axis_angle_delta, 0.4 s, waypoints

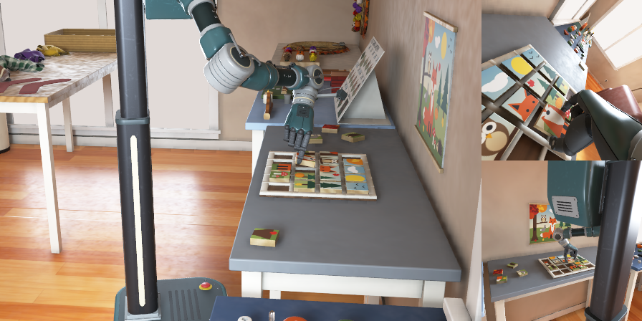R 357 -304 57, -14 5 -99, -25 -97 -1, 32, tips 15 14 124, 15 78 125, 7 45 63, -10 42 56, -22 42 51. Base. Camera -55 -1941 589, 14 94 -31, 99 -15 0

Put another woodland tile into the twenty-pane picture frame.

position: 0.0 0.0 -2.3; rotation: 0.24 0.93 -0.26 2.8; gripper: 1.7; thumb: 0.0 1.1 -0.1; index: 0.1 -1.1 -0.1; middle: 0.0 0.0 0.0; ring: -0.1 -0.1 0.1; little: 0.0 0.0 0.0
base: 0.0 0.0 0.0
